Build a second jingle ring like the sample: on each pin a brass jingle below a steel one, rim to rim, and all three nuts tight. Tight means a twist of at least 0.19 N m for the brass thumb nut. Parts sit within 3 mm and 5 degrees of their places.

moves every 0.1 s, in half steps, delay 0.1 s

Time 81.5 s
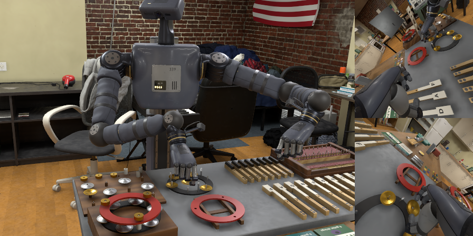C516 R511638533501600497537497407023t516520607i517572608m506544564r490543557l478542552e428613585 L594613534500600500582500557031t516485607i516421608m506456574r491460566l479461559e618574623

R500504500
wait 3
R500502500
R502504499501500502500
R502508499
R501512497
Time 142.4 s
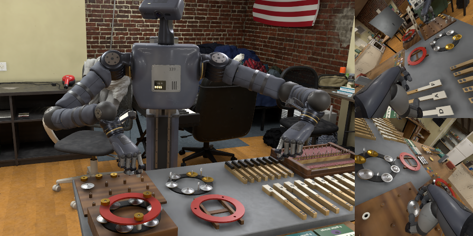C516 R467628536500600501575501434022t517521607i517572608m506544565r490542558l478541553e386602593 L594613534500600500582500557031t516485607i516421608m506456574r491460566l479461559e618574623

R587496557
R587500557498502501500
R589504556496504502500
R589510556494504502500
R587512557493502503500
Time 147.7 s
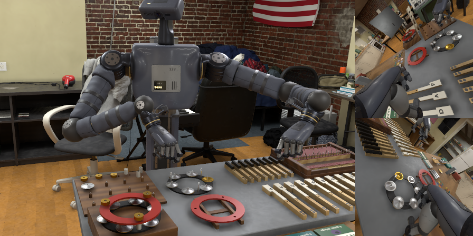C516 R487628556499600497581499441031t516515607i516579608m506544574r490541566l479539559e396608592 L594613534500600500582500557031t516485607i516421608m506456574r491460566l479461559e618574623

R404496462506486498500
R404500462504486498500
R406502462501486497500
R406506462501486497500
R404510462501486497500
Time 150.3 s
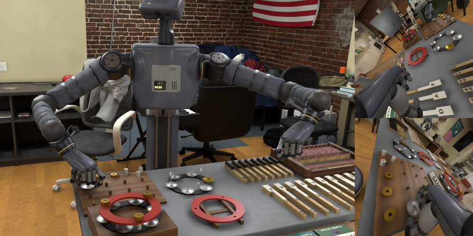C516 R426642532503600498596496471033t516513609i516580610m506544574r490541566l479539559e367592608 L594613534500600500582500557031t516485607i516421608m506456574r491460566l479461559e618574623

R500502500
hold
hold
Rt500505498i501492498
Ri501490498
R498500501t500505498i500497498
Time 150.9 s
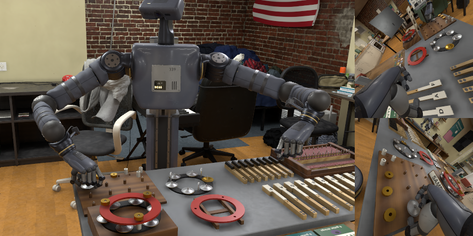C516 R426643532503600498596496471026t516517608i516573608m506544574r490541566l479539559e367592608 L594613534500600500582500557031t516485607i516421608m506456574r491460566l479461559e618574623

Ri500497499
hold
Rt501503499i501494499m500500498r500500498l500500499
Rt501504499m500500497r500500497l501500497
Ri501494498m500500497
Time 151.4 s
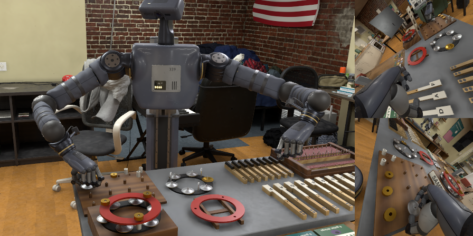C516 R426643532503600497596496471023t516520606i517572608m506544572r490541564l479539558e367592608 L594613534500600500582500557031t516485607i516421608m506456574r491460566l479461559e618574623

Rm500500497r500500497l501501497
R498500501m500500497r500500497
R498500501m500500497l500500498
R498498501m500500497r500500497l500500498
R498496501
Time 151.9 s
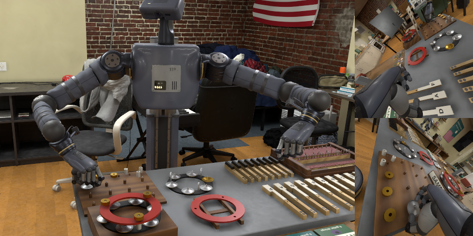C516 R426642532503600498596496471021t517521606i517571608m506544568r490540561l479540554e367592608 L594613534500600500582500557031t516485607i516421608m506456574r491460566l479461559e618574623

Rt499501499m500500497r500501497l500501498
hold
hold
R500486500
R500470500e493482494
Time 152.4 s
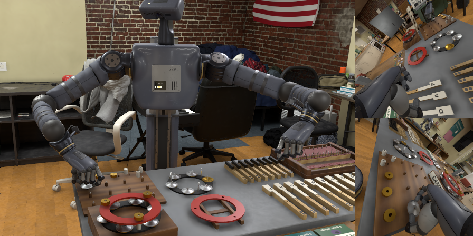C516 R426642532503600498596496471021t517521606i517571608m506544565r490541558l479541552e367592608 L594613534500600500582500557031t516485607i516421608m506456574r491460566l479461559e618574623

R510454502
R525448507501498502500
R550456511
R574470516503496501500
R591484520
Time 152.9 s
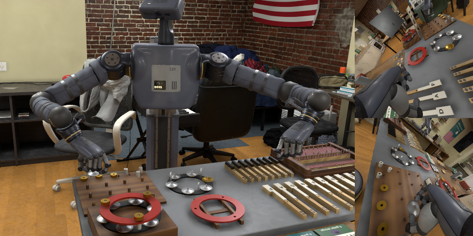C516 R436630535502600498596498472021t516521606i517571608m506544565r490541558l479541552e368589604 L594613534500600500582500557031t516485607i516421608m506456574r491460566l479461559e618574623

R599492523501496502500
R602494526501494502500
R601492525
R603494524500496500500
R603494524500496500500
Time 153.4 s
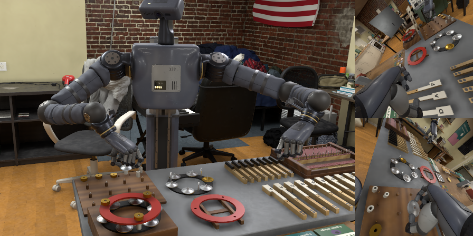C516 R464628541501600499597499476021t516521606i517571608m506544565r490541558l479541552e380596593 L594613534500600500582500557031t516485607i516421608m506456574r491460566l479461559e618574623

R601496525500496500500
R601500525500496500500
R602504526498494501500
R602508526496494500500
R601508525493496499500
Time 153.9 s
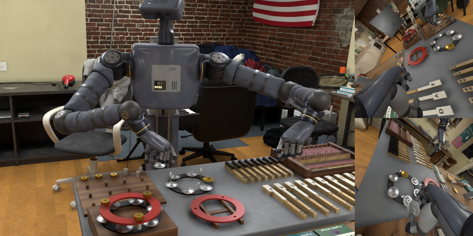C516 R492628548500600498598500481021t516521606i517571608m506544565r490541558l479541552e400602584 L594613534500600500582500557031t516485607i516421608m506456574r491460566l479461559e618574623

R601508525493496499500
R600508527495496498500
R600510525496496500500
R594512523496496500500
R587516522495496498500
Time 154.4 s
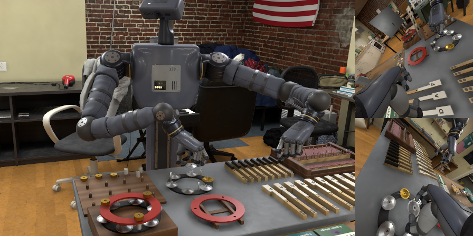C516 R520631555500600494599499485021t516521606i517571608m506544565r490541558l479541552e422606579 L594613534500600500582500557031t516485607i516421608m506456574r491460566l479461559e618574623

R566528518
R540536512497498499500
R518532506
R503526503
R500514500
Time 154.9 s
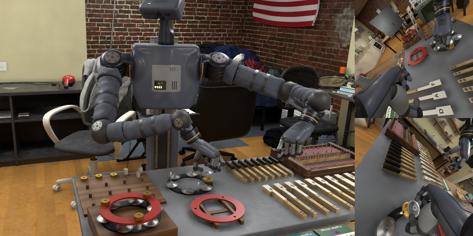C516 R530639557501600492599498487021t516521606i517571608m506544565r490541558l479541552e431609581 L594613534500600500582500557031t516485607i516421608m506456574r491460566l479461559e618574623

hold
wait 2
R498500501
R500502500
R500504500
R500506500
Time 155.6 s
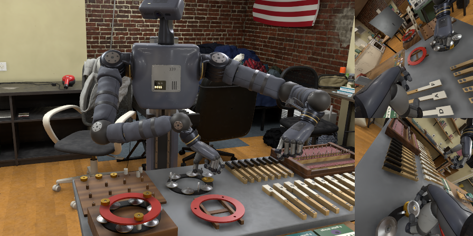C516 R530640557501600492599498486021t516521606i517571608m506544565r490541558l479541552e431609581 L594613534500600500582500557031t516485607i516421608m506456574r491460566l479461559e618574623

R500508500498500501500
R500512500
R500516500
R500516500
R500512500
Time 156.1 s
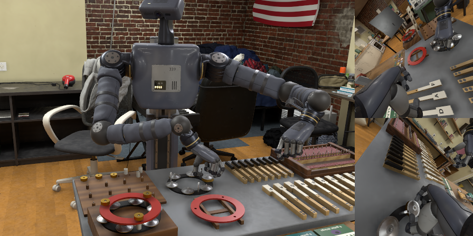C516 R530644557501600491599498486021t516521606i517571608m506544565r490541558l479541552e430610582 L594613534500600500582500557031t516485607i516421608m506456574r491460566l479461559e618574623

R500508500
hold
hold
hold
Rt499501500i500498499
Rt499500500i500499500
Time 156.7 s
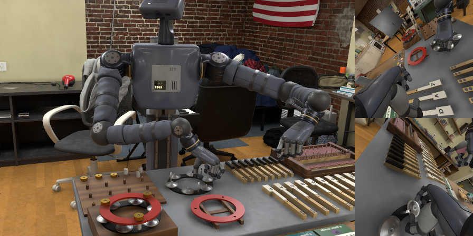C516 R531645557501600491599498487021t516521606i517571608m506544565r490541558l479541552e430611583 L594613534500600500582500557031t516485607i516421608m506456574r491460566l479461559e618574623

Rt500498500i500502500
Rt499497500i499503500
Rt498496500i499505500
Rt498495502i499506500m500500502r500500502l500500502
Rt500496502m500500506l500499504
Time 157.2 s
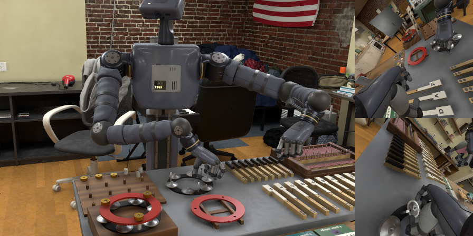C516 R530645557501600491599498486027t515517607i516575608m506544565r490541558l479541552e430611583 L594613534500600500582500557031t516485607i516421608m506456574r491460566l479461559e618574623

Rt502499500m500500506r500499506l500499503
R500494500m500500506l501498503
R500486500t501501499m500500504r500499504l501499503
R500472500
R501456502r500500502
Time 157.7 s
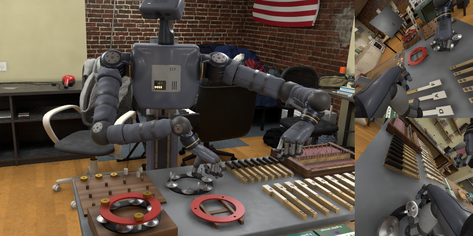C516 R531641557501600491599498486031t516515607i516578608m506543573r491540565l479539558e431610582 L594613534500600500582500557031t516485607i516421608m506456574r491460566l479461559e618574623

R499446503m500500501l500500501
R500442500l500500501
R500452500
R500466500
R500480500
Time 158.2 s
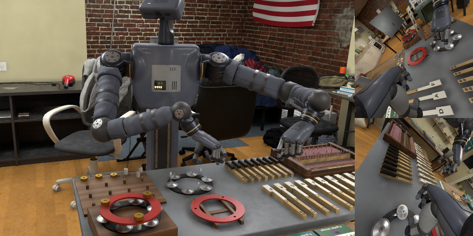C516 R531629557501600491599498487030t516515607i516578608m506543574r491540566l479539559e432605578 L594613534500600500582500557031t516485607i516421608m506456574r491460566l479461559e618574623

hold
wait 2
Rt500500501i500501502m500500501
Rt501496508i501507510m499501512
Rt501487515i502517516m498514534
Rt499478514i505522513m499537546
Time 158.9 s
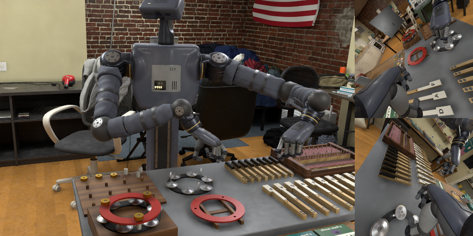C516 R531627557501600491599498487036t517513613i516584615m506543582r491540566l479539559e432605577 L594613534500600500582500557031t516485607i516421608m506456574r491460566l479461559e618574623

Rt499478507i505515506m501557536
Rt500487501i506506501m502548515
Rt499495500i504503500m501527502
Rt499498499i502503499m500510499
hold
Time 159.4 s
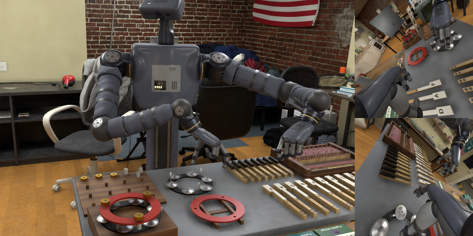C516 R531627557501600491599498487096t516489623i524605625m506604625r491540566l479539559e432605577 L594613534500600500582500557031t516485607i516421608m506456574r491460566l479461559e618574623

Rt500499500i500501500
Rt500499500
hold
hold
R485498500503500501500t500504501i500496501m500498500
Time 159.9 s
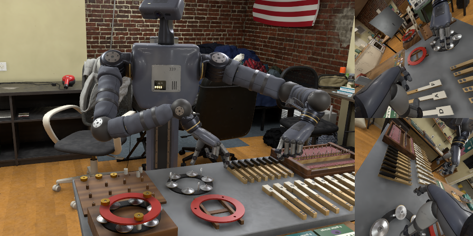C516 R531627557501600491599498487096t515487623i524606624m506606625r491540566l479539559e432605577 L594613534500600500582500557031t516485607i516421608m506456574r491460566l479461559e618574623

R468496501t500512501i500488501m500490500
R446494501504502500500t500515501i500486501m500488500
R425492503506502500500t500512501i500488500m500488500
R410490503506500500500i500489500m500488500
R404490504507500501500i500489500m500488500
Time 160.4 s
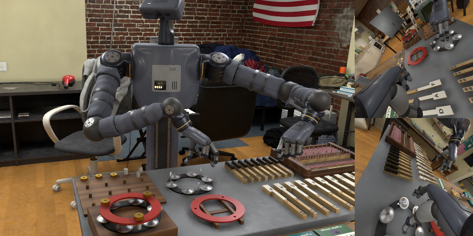C516 R517626557501600494599498486072t515504627i524590626m506592625r491540566l479539559e418605579 L594613534500600500582500557031t516485607i516421608m506456574r491460566l479461559e618574623

R403492502507500501500t500502498i500489500m500488500
R403498502507500501500t500508499i500489500m500488500
R402504504t500510500i500488500m500488500
R402508504503502501500t500511500i500489500m500488500
R404512504t500511500i500494500m500495500
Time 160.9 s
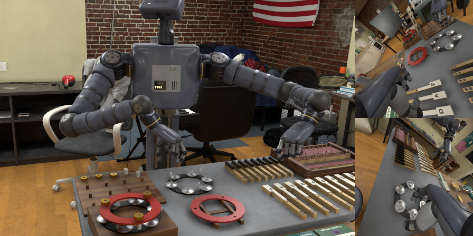C516 R493625558500600499599500485048t515511624i524573626m506575625r491540566l479539559e398603585 L594613534500600500582500557031t516485607i516421608m506456574r491460566l479461559e618574623

R406514503t500511500i500497500m500495500
R416516503t500507500m501500500
R432518503t500507499i500495499m500494499r500500499l500501500
R457516501t500503500i500499500m500499500r499500500
R478514500t500508498i500497499m500496499
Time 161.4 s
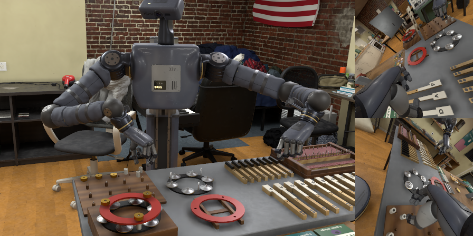C516 R469629559500600499599500484027t515524624i524566625m506567625r491540566l479539559e378599598 L594613534500600500582500557031t516485607i516421608m506456574r491460566l479461559e618574623

R491508499t500501500i500502500m500502500r500500501l500500501
hold
R500500500m500502501
hold
hold
R500504500
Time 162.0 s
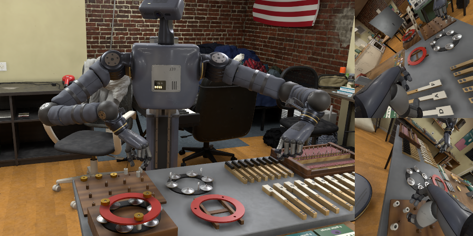C516 R466631559500600500599500484024t515527624i524566625m506567626r490540566l479539560e376598601 L594613534500600500582500557031t516485607i516421608m506456574r491460566l479461559e618574623

R500510500
R501518502
R499524503502500499500
R498526501
R500526500
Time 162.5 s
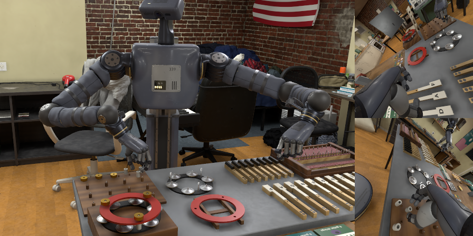C516 R466635560500600501599500484024t515527624i524566625m506567626r490540566l479539560e376599602 L594613534500600500582500557031t516485607i516421608m506456574r491460566l479461559e618574623

R500518500
R500510500
hold
R500502500
hold
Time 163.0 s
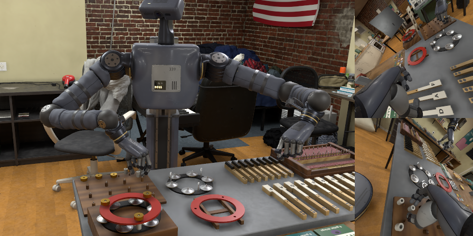C516 R466639559500600500599500484024t515527624i524566625m506567626r490540566l479539560e376600603 L594613534500600500582500557031t516485607i516421608m506456574r491460566l479461559e618574623

hold
Rt500504500i500497500m500495500
R499500503t500505500i500496500
Ri500496500m500494499
Rt500504500i500496500m500494499
Rt500503500i500496500m500496500
Rt500503500i500496500
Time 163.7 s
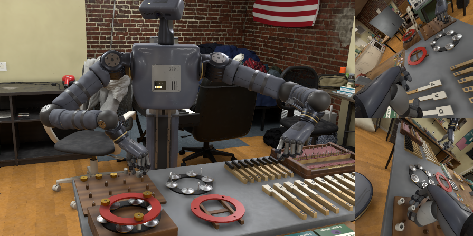C516 R466639560500600500599500484012t515533624i524561625m506559625r490540566l479539560e376600603 L594613534500600500582500557031t516485607i516421608m506456574r491460566l479461559e618574623

Rt499500500i500501500m500501500
Rt500503499i500500499m500498499r500500498l500500498
Rm500498499r500500497
R500498500t500504499i500498500m500497499r500500497l501500497
R500496500t500503499r500500497
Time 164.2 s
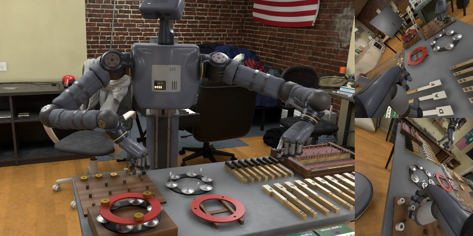C516 R466639560500600501599500484008t516535624i524559624m506558625r490540564l478539558e376600603 L594613534500600500582500557031t516485607i516421608m506456574r491460566l479461559e618574623

R500492500l500501498
R500492500r500501498l500501498
R500494500
hold
hold
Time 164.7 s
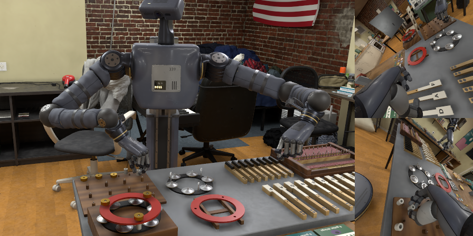C516 R466637560500600501599500484007t515536623i524558625m506557625r490541561l479540555e376600602 L594613534500600500582500557031t516485607i516421608m506456574r491460566l479461559e618574623

hold
R500488500
R500476500
R507462497
R520454496
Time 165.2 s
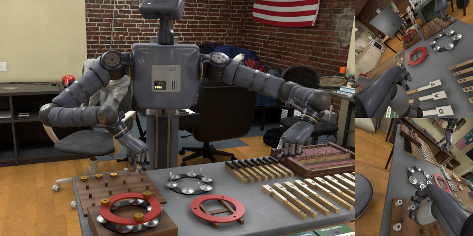C516 R466634560500600500599500484007t515536623i524558625m506557625r490541561l479540555e376599602 L594613534500600500582500557031t516485607i516421608m506456574r491460566l479461559e618574623

R540460492
R560472488
R575486483500498500500
R585500481
R582510483
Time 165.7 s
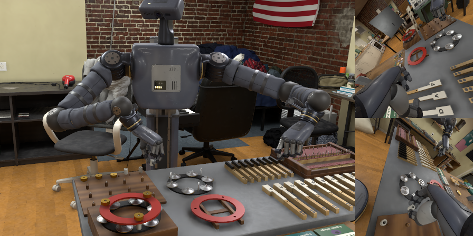C516 R481626556500600501599500485007t515536623i524558625m506557625r490541561l479540555e387600591 L594613534500600500582500557031t516485607i516421608m506456574r491460566l479461559e618574623

R570512486499498498500
R550512490i499498499r499501499
R530508494t500501500m500499500
R512504497
R502502499
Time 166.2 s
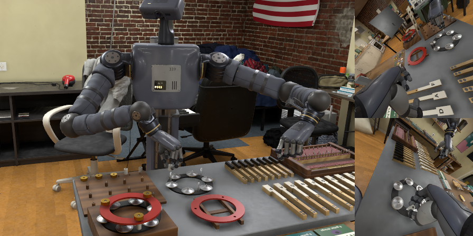C516 R496629553500600501599500486007t515535624i523558625m506557625r490542560l479540555e402604584 L594613534500600500582500557031t516485607i516421608m506456574r491460566l479461559e618574623

Rt500503500i500499500
hold
hold
Rt500503499i500498499m500498499
hold
